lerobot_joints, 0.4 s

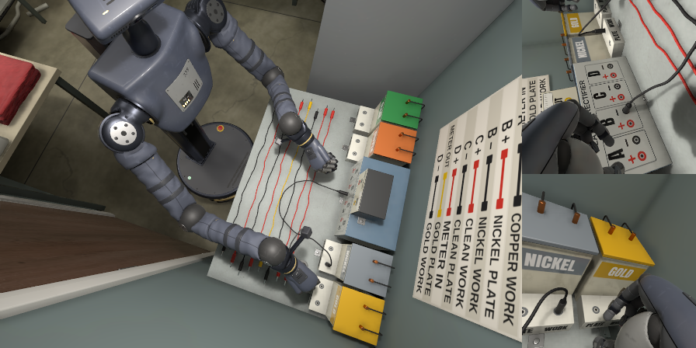R joints 46 22 -15 77 13 -75 33, 721 -309 118, 19 10 -98, 92 -38 14, 11, tips 15 28 125, 16 65 125, 6 44 74, -10 40 66, -21 39 59. L joints 36 12 -43 103 -2 -69 -28, 635 60 123, 69 43 -58, -53 85 -1, 11, tips 15 -28 124, 15 -66 125, 7 -43 74, -9 -40 66, -21 -39 60. Torso joints 663. Base. Camera 573 -275 975, -17 20 -97, 88 48 -5
{"right_j1.pos": 45.8, "right_j2.pos": 21.5, "right_j3.pos": -14.8, "right_j4.pos": 77.3, "right_j5.pos": 13.3, "right_j6.pos": -75.1, "right_j7.pos": 32.7, "right_grip.pos": 12, "right_thumb_x.pos": 14.9, "right_thumb_y.pos": 28.1, "right_thumb_z.pos": 124.7, "right_index_x.pos": 15.7, "right_index_y.pos": 64.8, "right_index_z.pos": 125.3, "right_middle_x.pos": 5.8, "right_middle_y.pos": 44.0, "right_middle_z.pos": 74.3, "right_ring_x.pos": -9.8, "right_ring_y.pos": 40.3, "right_ring_z.pos": 65.8, "right_little_x.pos": -21.3, "right_little_y.pos": 38.7, "right_little_z.pos": 59.2, "left_j1.pos": 36.0, "left_j2.pos": 12.5, "left_j3.pos": -42.6, "left_j4.pos": 103.4, "left_j5.pos": -2.5, "left_j6.pos": -69.3, "left_j7.pos": -27.9, "left_grip.pos": 11, "left_thumb_x.pos": 14.8, "left_thumb_y.pos": -28.5, "left_thumb_z.pos": 123.9, "left_index_x.pos": 15.2, "left_index_y.pos": -65.5, "left_index_z.pos": 125.1, "left_middle_x.pos": 6.6, "left_middle_y.pos": -43.3, "left_middle_z.pos": 73.7, "left_ring_x.pos": -9.5, "left_ring_y.pos": -39.9, "left_ring_z.pos": 66.4, "left_little_x.pos": -21.1, "left_little_y.pos": -38.8, "left_little_z.pos": 59.6, "t1.pos": 663.2, "forward.pos": 0.0, "left.pos": 0.0, "turn_left.pos": 0.0}

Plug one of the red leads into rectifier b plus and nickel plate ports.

{"right_j1.pos": 46.9, "right_j2.pos": 24.2, "right_j3.pos": -22.1, "right_j4.pos": 81.4, "right_j5.pos": 9.1, "right_j6.pos": -80.4, "right_j7.pos": 25.2, "right_grip.pos": 12, "right_thumb_x.pos": 15.0, "right_thumb_y.pos": 28.1, "right_thumb_z.pos": 124.7, "right_index_x.pos": 15.5, "right_index_y.pos": 65.3, "right_index_z.pos": 125.3, "right_middle_x.pos": 5.7, "right_middle_y.pos": 43.9, "right_middle_z.pos": 74.1, "right_ring_x.pos": -9.9, "right_ring_y.pos": 40.3, "right_ring_z.pos": 66.0, "right_little_x.pos": -21.1, "right_little_y.pos": 38.7, "right_little_z.pos": 59.2, "left_j1.pos": 35.8, "left_j2.pos": 12.8, "left_j3.pos": -42.9, "left_j4.pos": 107.4, "left_j5.pos": -11.5, "left_j6.pos": -81.5, "left_j7.pos": -19.9, "left_grip.pos": 12, "left_thumb_x.pos": 14.8, "left_thumb_y.pos": -28.3, "left_thumb_z.pos": 123.9, "left_index_x.pos": 15.0, "left_index_y.pos": -65.7, "left_index_z.pos": 125.1, "left_middle_x.pos": 6.5, "left_middle_y.pos": -43.3, "left_middle_z.pos": 73.8, "left_ring_x.pos": -9.5, "left_ring_y.pos": -40.0, "left_ring_z.pos": 66.4, "left_little_x.pos": -21.0, "left_little_y.pos": -38.8, "left_little_z.pos": 59.7, "t1.pos": 663.6, "forward.pos": 0.1, "left.pos": 0.0, "turn_left.pos": 0.0}
